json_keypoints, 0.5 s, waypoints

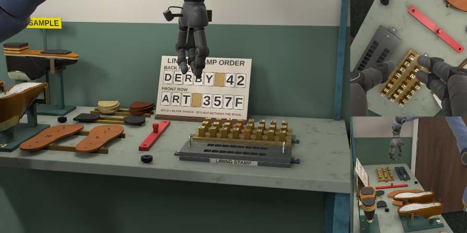R 480 -715 1021, 0 1 -100, 91 41 0, 37, tips 0 -35 177, 15 25 178, -15 25 178. Base. Camera -1084 -784 1294, 96 7 -25, 7 -100 -1
{"arm": {"points": [480.3, -716.4, 1141.5, 453.9, -726.5, 1021.4, 506.3, -703.0, 1021.6], "thumb": [0.0, -35.4, 177.1], "index": [15.2, 24.5, 178.4], "middle": [-15.2, 24.5, 178.4]}, "base": [0.0, 0.0, 0.000]}

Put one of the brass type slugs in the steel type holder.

{"arm": {"points": [477.1, -826.3, 1109.9, 458.0, -828.2, 989.8, 497.0, -824.4, 990.0], "thumb": [0.0, -21.8, 174.3], "index": [15.2, 16.9, 176.2], "middle": [-15.2, 16.9, 176.2]}}
